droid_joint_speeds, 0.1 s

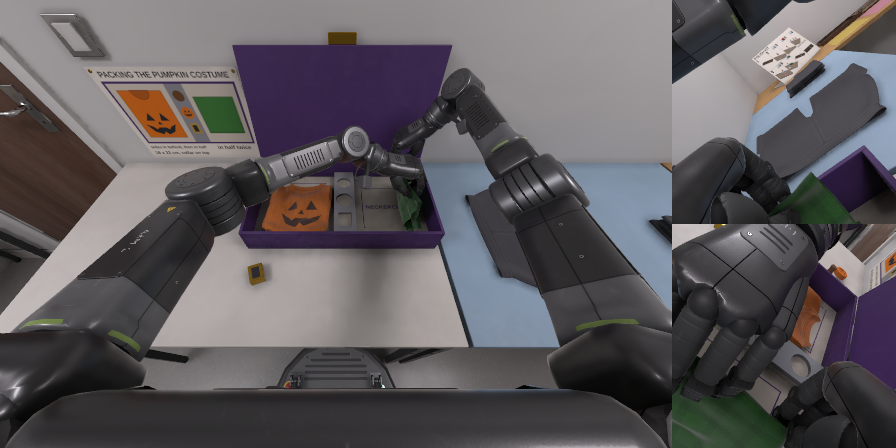R joints 79 19 -52 33 87 -92 -80, 620 -206 931, 0 -9 -100, 0 100 -9, 0, tips 12 66 111, 24 54 124, 2 54 124, -13 52 122, -28 54 109. L joints 77 2 -82 60 116 -42 -53, 505 -202 931, 0 -38 -93, 0 93 -38, 0, tips 18 -46 122, 19 -60 126, 3 -55 124, -13 -52 122, -28 -54 109. Torso joints 293. Base. Head 0 52. Camera 89 -2 1374, 58 0 -81, 0 -100 0

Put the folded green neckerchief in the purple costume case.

[-0.06, -0.06, -0.05, 0.08, -0.08, 0.08, 0.11, 1.00, 0.000, 0.000, 0.000, 0.000, 0.000, 0.000, 0.000, 0.000, 0.000, 0.000, 0.000, 0.000, 0.000, 0.000, 0.000, -0.08, 0.13, 0.02, 0.11, -0.02, 0.00, -0.06, 1.00, 0.000, 0.000, 0.000, 0.000, 0.000, 0.000, 0.000, 0.000, 0.000, 0.000, 0.000, 0.000, 0.000, 0.000, 0.000, 0.000, 0.000, 0.000, 0.00, 0.00, 0.00]
